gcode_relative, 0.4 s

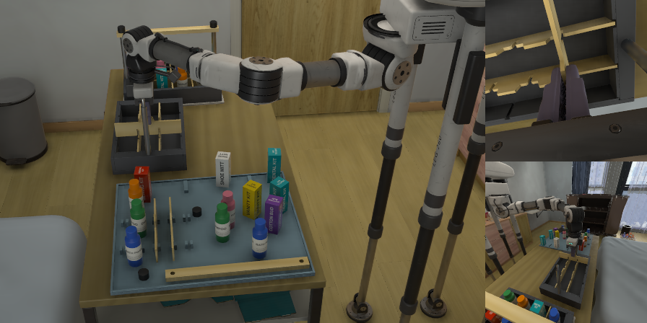R 835 -111 113, 0 0 -100, 0 100 0, 3. Base. Camera 747 1297 959, -10 -81 -58, -99 12 0

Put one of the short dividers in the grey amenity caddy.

G91 G1 X0.2 Y-0.1 Z-15.5 A-0.6 B-0.4 C-0.4 S0.0
